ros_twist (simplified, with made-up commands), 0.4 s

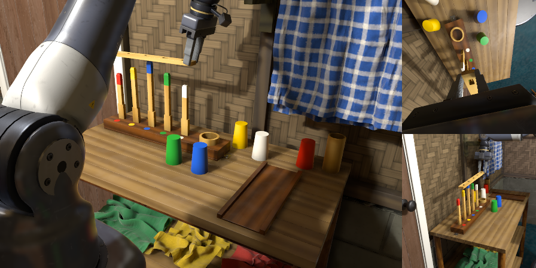R 656 141 283, 0 25 -97, -100 -1 0, 29. Base. Camera -135 -358 466, 79 46 -40, 51 -86 2

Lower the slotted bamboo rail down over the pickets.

twist: {linear: {x: 0.062, y: 0.036, z: -0.006}, angular: {x: 0.00, y: 0.00, z: 0.00}}
gripper: {position: 0.019}
cmd_vel: {linear: {x: 0.000, y: 0.000}, angular: {z: 0.000}}
